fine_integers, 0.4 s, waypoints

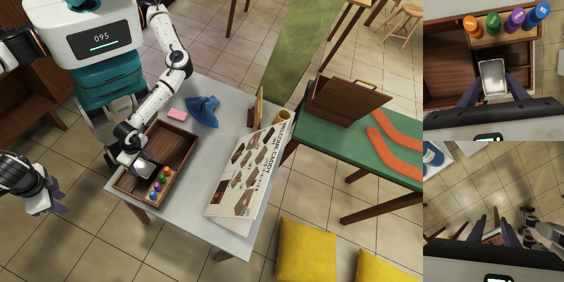R 499 -361 173, -1 0 -100, -99 14 1, 42. L 458 -88 45, 1 1 -100, 49 -87 0, 69. Base. Camera 897 -152 935, -36 37 -86, 59 80 10
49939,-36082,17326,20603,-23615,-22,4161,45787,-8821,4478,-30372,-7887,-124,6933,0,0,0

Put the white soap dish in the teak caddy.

49924,-36109,17304,20811,-23564,-36,4161,45786,-8876,4104,-30452,-7908,-108,6373,-1,2,0
